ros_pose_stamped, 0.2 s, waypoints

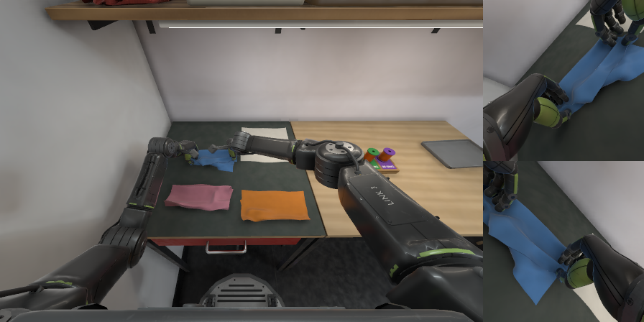R 632 40 835, 5 1 -100, 97 24 5, 11, tips 16 38 122, 21 61 125, 4 66 125, -12 61 121, -28 62 110. L 614 220 835, 7 -2 -100, -97 25 -7, 15, tips 15 -35 123, 21 -63 125, 4 -66 125, -12 -60 122, -27 -62 109. Base. Head 0 49. Camera 102 1 1414, 66 0 -75, 0 -100 0
right_pose: {position: {x: 0.6323, y: 0.0397, z: 0.8351}, orientation: {x: 0.615, y: 0.788, z: 0.019, w: 0.018}}
right_gripper: {position: 0.0107}
right_thumb: {thumb_x: 0.0156, thumb_y: 0.0376, thumb_z: 0.1223}
right_index: {index_x: 0.0209, index_y: 0.0607, index_z: 0.1246}
right_middle: {middle_x: 0.0043, middle_y: 0.0659, middle_z: 0.1248}
right_ring: {ring_x: -0.0123, ring_y: 0.0606, ring_z: 0.1214}
right_little: {little_x: -0.0279, little_y: 0.0622, little_z: 0.1095}
left_pose: {position: {x: 0.6139, y: 0.2198, z: 0.8353}, orientation: {x: -0.613, y: 0.789, z: -0.027, w: 0.021}}
left_gripper: {position: 0.0146}
left_thumb: {thumb_x: 0.0153, thumb_y: -0.0348, thumb_z: 0.1233}
left_index: {index_x: 0.0209, index_y: -0.0631, index_z: 0.1251}
left_middle: {middle_x: 0.0041, middle_y: -0.0657, middle_z: 0.1252}
left_ring: {ring_x: -0.0125, ring_y: -0.0603, ring_z: 0.1216}
left_little: {little_x: -0.0272, little_y: -0.0623, little_z: 0.1094}
base: {forward: 0.0000, left: 0.0000, turn_left: 0.000}
head: {pan: -0.001, tilt: 0.850}

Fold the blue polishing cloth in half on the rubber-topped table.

right_pose: {position: {x: 0.6321, y: 0.0397, z: 0.8334}, orientation: {x: 0.615, y: 0.788, z: 0.023, w: 0.020}}
right_gripper: {position: 0.0158}
right_thumb: {thumb_x: 0.0156, thumb_y: 0.0330, thumb_z: 0.1236}
right_index: {index_x: 0.0209, index_y: 0.0618, index_z: 0.1250}
right_middle: {middle_x: 0.0043, middle_y: 0.0653, middle_z: 0.1242}
right_ring: {ring_x: -0.0123, ring_y: 0.0596, ring_z: 0.1214}
right_little: {little_x: -0.0279, little_y: 0.0613, little_z: 0.1095}
left_pose: {position: {x: 0.6133, y: 0.2196, z: 0.8330}, orientation: {x: -0.613, y: 0.789, z: -0.027, w: 0.022}}
left_gripper: {position: 0.0157}
left_thumb: {thumb_x: 0.0154, thumb_y: -0.0337, thumb_z: 0.1235}
left_index: {index_x: 0.0209, index_y: -0.0633, index_z: 0.1253}
left_middle: {middle_x: 0.0041, middle_y: -0.0646, middle_z: 0.1255}
left_ring: {ring_x: -0.0125, ring_y: -0.0594, ring_z: 0.1216}
left_little: {little_x: -0.0272, little_y: -0.0614, little_z: 0.1094}
base: {forward: -0.0002, left: 0.0000, turn_left: 0.000}
